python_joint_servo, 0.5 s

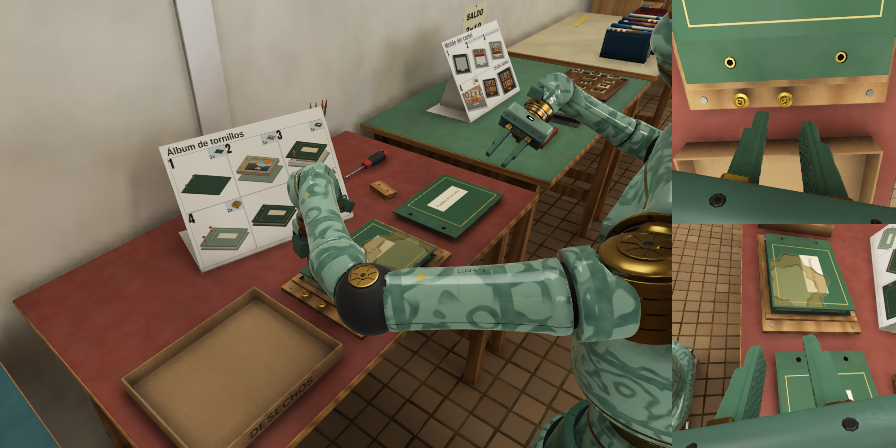R joints 30 55 -7 114 -102 92 -97, 454 -233 1028, 20 81 -55, 93 2 37, 32. L joints 84 35 -76 75 114 -112 148, 585 245 913, 0 0 -100, -96 28 0, 26. Torso joints 299. Base. Camera 61 764 1554, 55 -61 -57, -75 -66 -3
right.servo_j([0.524, 0.959, -0.115, 1.995, -1.777, 1.604, -1.698])
right.gripper.move(0.032)
left.servo_j([1.468, 0.616, -1.320, 1.305, 1.986, -1.962, 2.590])
left.gripper.move(0.026)
torso.move(0.299)
base.move(0.000, 0.000, 0.000)

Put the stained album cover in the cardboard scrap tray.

right.servo_j([0.529, 0.959, -0.118, 1.991, -1.777, 1.606, -1.699])
right.gripper.move(0.014)
left.servo_j([1.402, 0.596, -1.203, 1.298, 1.962, -2.056, 1.632])
